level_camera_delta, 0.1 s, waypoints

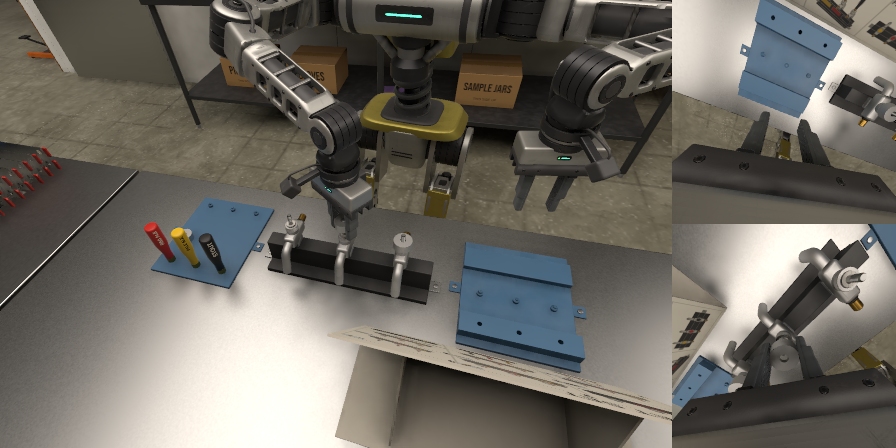R -24 505 463, 0 100 0, -62 0 79, 33. L 292 441 437, 0 100 0, -99 0 12, 40. Base. Camera 1498, -6 73 68, 100 8 0

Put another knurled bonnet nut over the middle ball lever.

R500505500500500500468 L500499500500498500500 B500500500
